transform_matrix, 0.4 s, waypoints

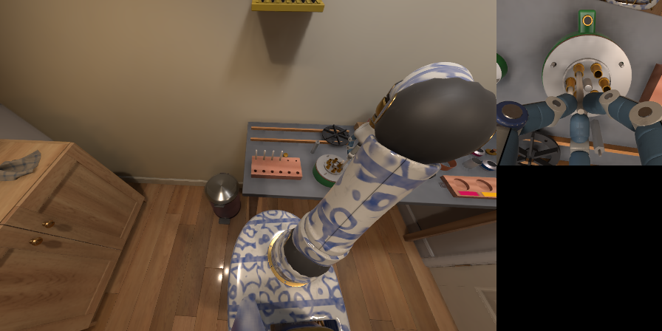R 375 -270 172, -1 2 -100, 41 91 1, 8, tips 0 -11 145, 11 6 145, -11 7 145. Base. Camera 11 147 672, 56 -3 -83, -5 -100 0
matrix: -0.914 0.405 -0.005 0.375 0.405 0.914 0.017 -0.270 0.011 0.013 -1.000 0.172; gripper: 0.008; thumb: 0.000 -0.011 0.145; index: 0.011 0.006 0.145; middle: -0.011 0.007 0.145
base: 0.000 0.000 0.000

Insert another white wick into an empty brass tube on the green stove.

matrix: -0.914 0.405 0.004 0.376 0.405 0.914 -0.002 -0.268 -0.004 0.000 -1.000 0.186; gripper: 0.013; thumb: 0.000 -0.014 0.146; index: 0.012 0.007 0.146; middle: -0.012 0.007 0.146
